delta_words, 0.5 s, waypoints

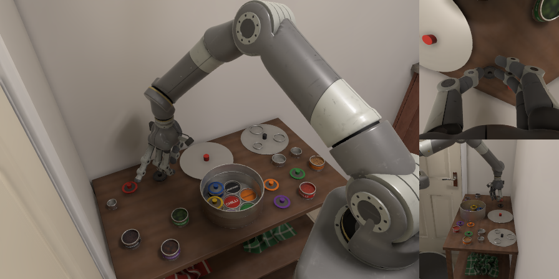R -175 777 804, -5 100 1, -54 -2 -84, 22, tips 0 -23 176, 30 21 178, 0 22 178, -30 122 160. Base. Camera 870, -3 64 76, 100 4 0

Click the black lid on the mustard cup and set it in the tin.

R left 44 down 30 away 20 tipaway 2 ccw 6 open 1t500500500i500500500m500500500r500504497 B500500500
